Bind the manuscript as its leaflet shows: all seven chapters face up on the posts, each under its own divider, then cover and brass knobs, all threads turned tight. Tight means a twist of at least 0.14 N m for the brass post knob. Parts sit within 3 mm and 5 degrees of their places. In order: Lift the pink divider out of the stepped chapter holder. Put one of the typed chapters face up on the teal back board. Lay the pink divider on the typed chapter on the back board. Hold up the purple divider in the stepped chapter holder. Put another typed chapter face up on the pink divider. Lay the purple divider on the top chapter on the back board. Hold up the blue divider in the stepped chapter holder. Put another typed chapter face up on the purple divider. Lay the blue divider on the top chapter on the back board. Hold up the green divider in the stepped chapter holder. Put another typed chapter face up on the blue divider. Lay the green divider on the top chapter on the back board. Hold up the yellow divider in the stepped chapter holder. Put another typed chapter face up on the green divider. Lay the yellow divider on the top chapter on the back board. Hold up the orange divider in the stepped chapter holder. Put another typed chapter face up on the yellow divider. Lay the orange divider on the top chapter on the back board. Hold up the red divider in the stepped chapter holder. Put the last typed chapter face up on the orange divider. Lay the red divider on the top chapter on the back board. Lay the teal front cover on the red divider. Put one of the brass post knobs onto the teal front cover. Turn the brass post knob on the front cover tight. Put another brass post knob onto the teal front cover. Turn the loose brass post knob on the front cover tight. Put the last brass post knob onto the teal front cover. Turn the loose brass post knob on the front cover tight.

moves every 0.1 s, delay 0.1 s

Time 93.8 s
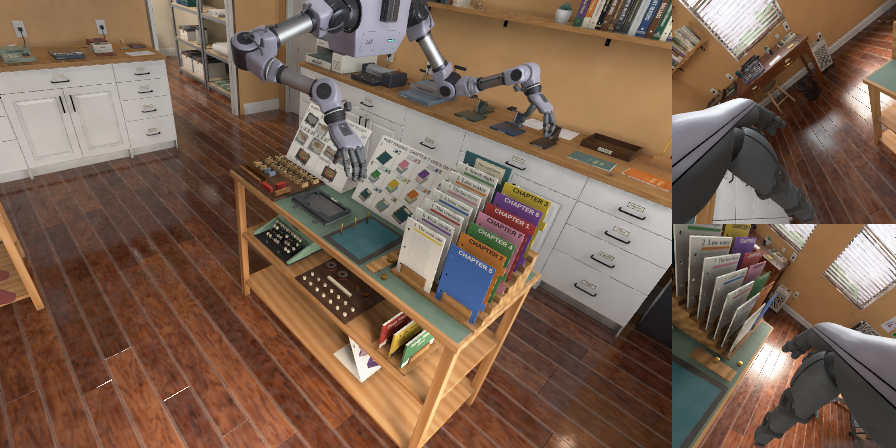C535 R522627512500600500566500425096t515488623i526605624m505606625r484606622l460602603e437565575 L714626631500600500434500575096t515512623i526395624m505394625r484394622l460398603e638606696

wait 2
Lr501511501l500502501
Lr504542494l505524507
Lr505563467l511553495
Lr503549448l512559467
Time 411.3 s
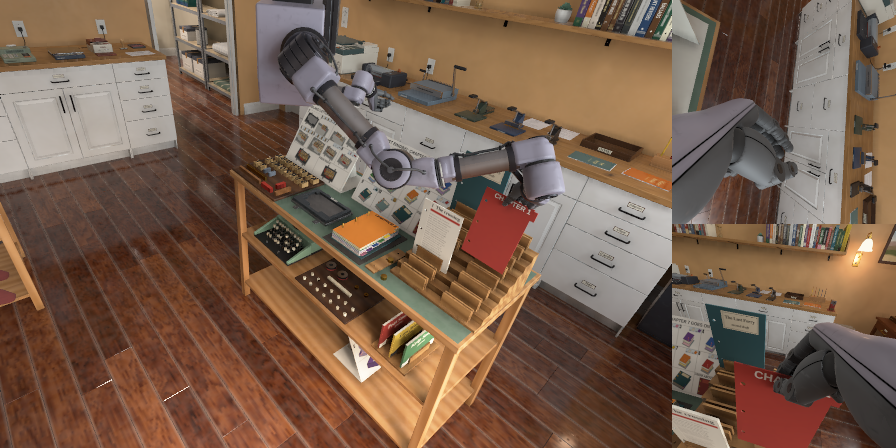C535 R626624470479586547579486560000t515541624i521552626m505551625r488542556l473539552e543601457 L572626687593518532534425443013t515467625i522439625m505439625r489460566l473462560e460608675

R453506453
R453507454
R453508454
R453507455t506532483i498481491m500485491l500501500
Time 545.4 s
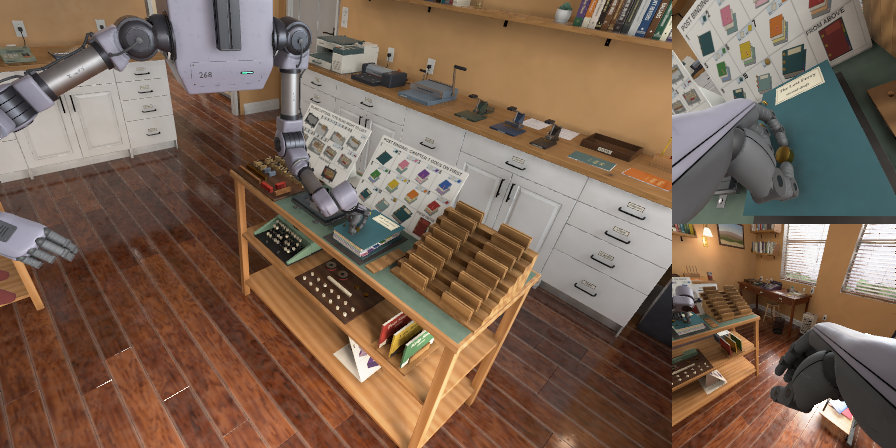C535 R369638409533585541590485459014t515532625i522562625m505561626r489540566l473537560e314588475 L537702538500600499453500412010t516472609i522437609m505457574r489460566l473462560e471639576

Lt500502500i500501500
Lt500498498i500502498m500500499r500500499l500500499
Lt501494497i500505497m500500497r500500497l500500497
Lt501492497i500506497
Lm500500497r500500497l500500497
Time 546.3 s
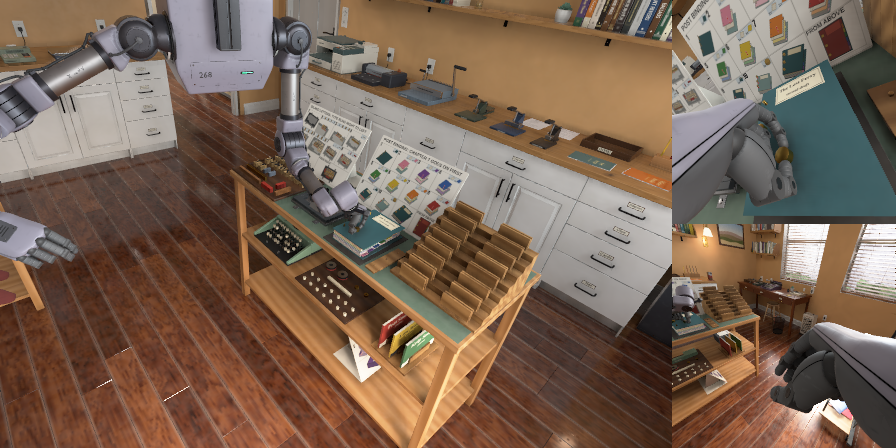C535 R369638409533585541590485459014t515532625i522562625m505561626r489540566l473537560e314588475 L537702538500600500453500412007t515471608i522440609m505457569r489460561l473462556e471639576

L500497500i499508496m500500497r500499497l500499498
L499491499
L496485501m500500497r500499498l500499498
L491482503
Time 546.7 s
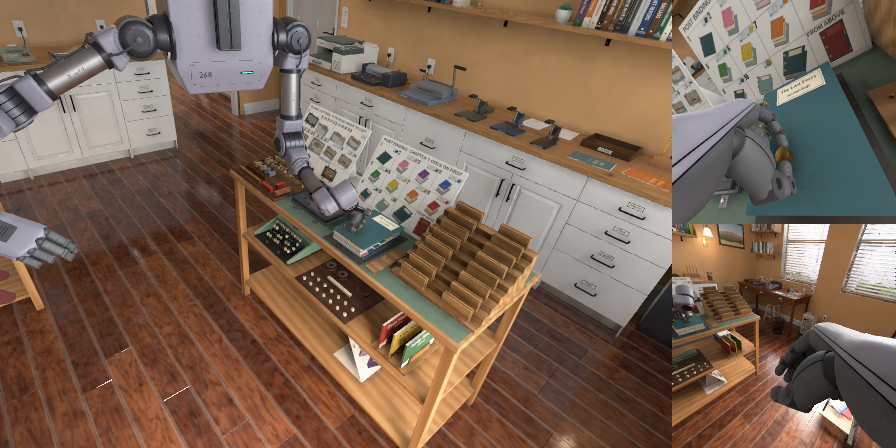C535 R369638410533585541590485459014t515532625i522562625m505561626r489540566l473537560e314588475 L537701538500600500453500412007t515471608i522440610m505457565r488459558l473461553e471639576

L482487509
L472496515t502492497m500498499r500499499l500499499
L471502516501500500500
L477504513
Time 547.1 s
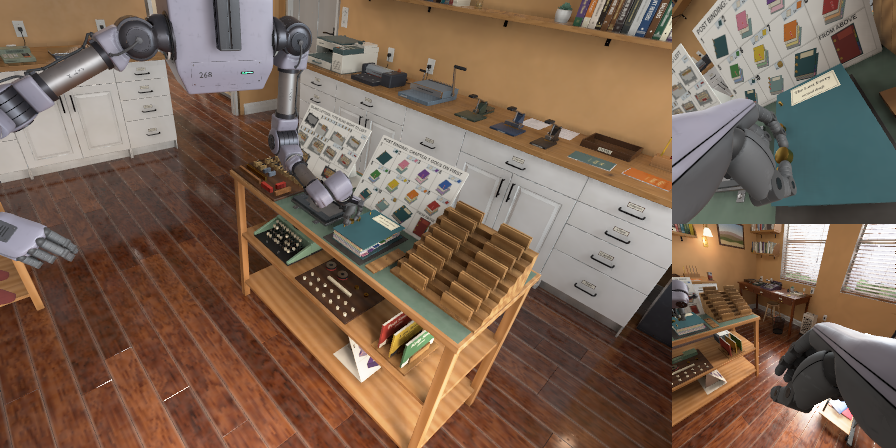C535 R370638409533585541590485460014t515532625i522562625m505561626r489540566l473537560e314588475 L530696542500600499453500412007t515471608i522440609m505456563r488458556l472460551e464639580

L488503507
L496501502
L499500500
hold
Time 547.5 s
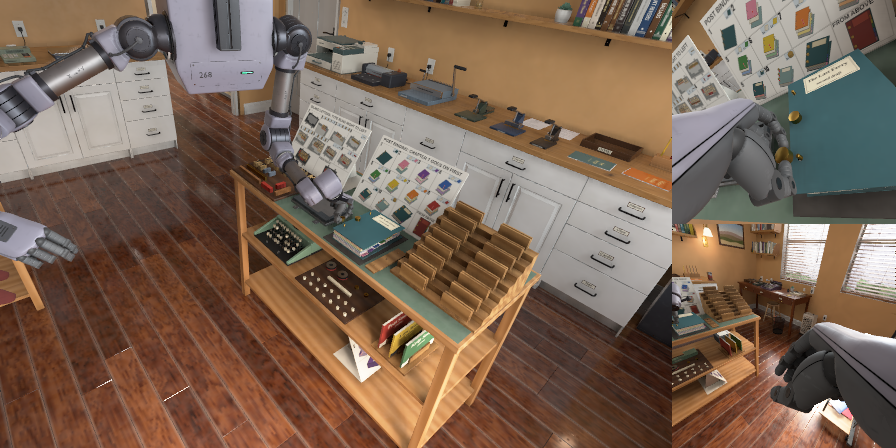C535 R369638410533585541590485459014t515532625i522562625m505561626r489540566l473537560e314588475 L523697545500600500453500412008t515471608i522440610m505455563r488457556l472460551e458638583

hold
L503502499500500501500
L506504497
L508505496
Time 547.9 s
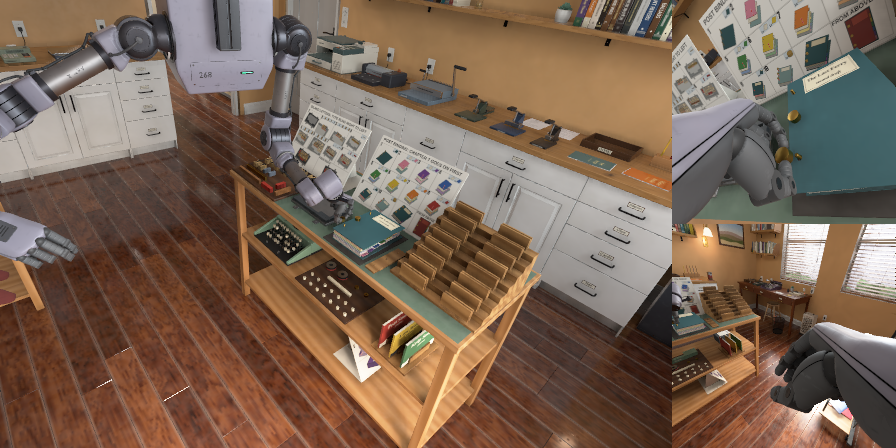C535 R369638410533585541590485459014t515532625i522562625m505561626r489540566l473537560e314588475 L524697545499600500453500412008t515471608i522440610m505455563r488457556l472460551e458638583

L506506497
L503507498
L501507499
L500507500
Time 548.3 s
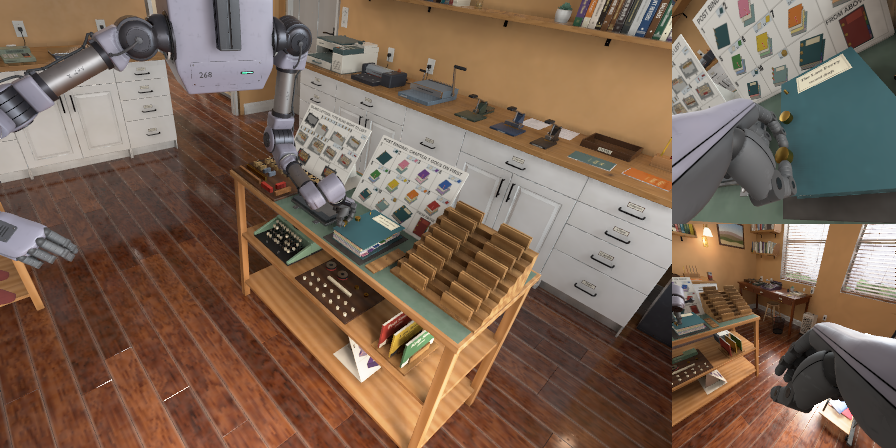C535 R369638409533585541590485459014t515532625i522562625m505561626r489540566l473537560e314588475 L526700544499600500453500412008t515471608i522440610m505455563r488457556l472460551e461638581

L500506501
hold
hold
hold
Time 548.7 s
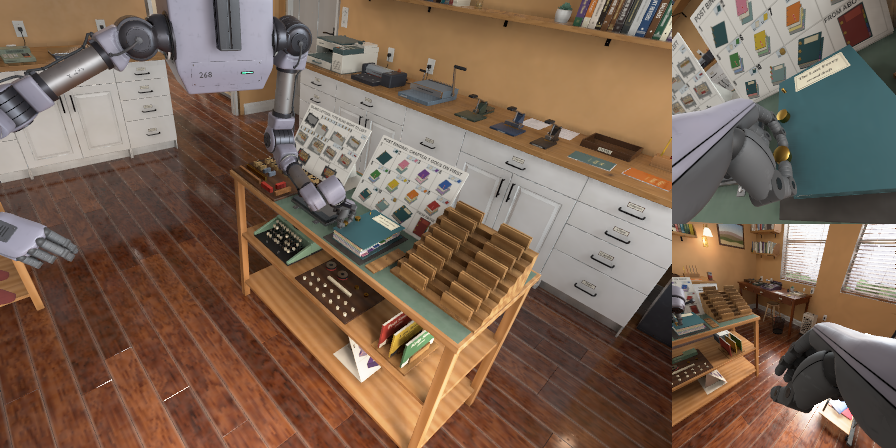C535 R370638409533585541590485460014t515532625i522562625m505561626r489540566l473537560e314588475 L526701544500600500453500412008t515471608i522441609m505455563r488457556l472460551e461638581

L499496501
L500490500
L509490495t502494499
L519494490t502497500i500505498
